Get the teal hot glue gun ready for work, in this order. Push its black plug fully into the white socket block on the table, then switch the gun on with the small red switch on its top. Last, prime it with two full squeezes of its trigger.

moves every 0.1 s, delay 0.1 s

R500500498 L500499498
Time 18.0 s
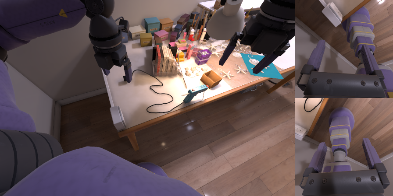C556 R553547306500600500592500461068e574509254 L473562312500600500592500461068e422523292

L501499498
L504499498498498497500
R501499498 L510499497495494493500
L516499496492490489500
L522496496489486485500e501500501
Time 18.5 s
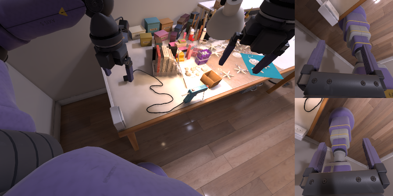C556 R553547306500600500592500461068e573509254 L475562312505600496594494465068e422524292

L528492498486480480500e502498501
L533486502482475476500e501501501
L537478509479470472500e501502501
L538469520476464469500e501502501
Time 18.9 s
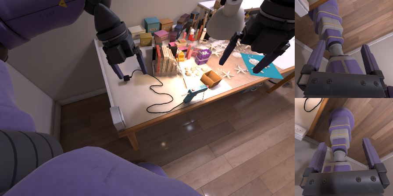C556 R553547306500600500592500461068e573509254 L487558312537591481592462498068e422524292

L534460535472458466500e501502501
L525451552468452463500e501502501
L509446570465448460500e501501500
L491447583465447458500e501500500
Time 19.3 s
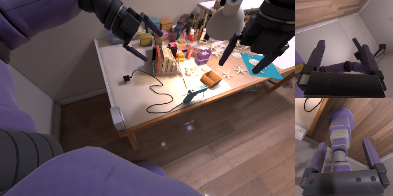C556 R553547306500600500592500461068e574509254 L502542328585551490544440567068e422525292

L482453580471452459500e504501503
L488466562481460465500e508501506
L496486546486465476500e512501509
L492504541482466484500e513501509
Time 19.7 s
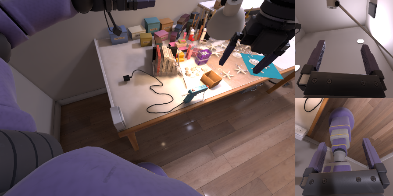C556 R553547306500600500592500461068e574509254 L498522361590502543458478588068e423524293

L474516543472464483500e511502508
L452522545462462476500e509501506
L439530538457461471500e507499504
L440537524456462469500e506500503
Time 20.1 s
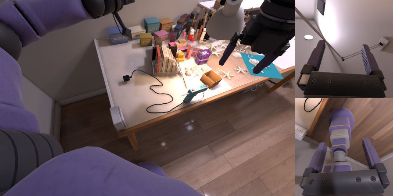C556 R553547306500600500592500461068e573509254 L485528382556508583419528552068e426524296

L448541508456465468500
L459543495456468468500
L467538486458470466500
L473529480461470463500
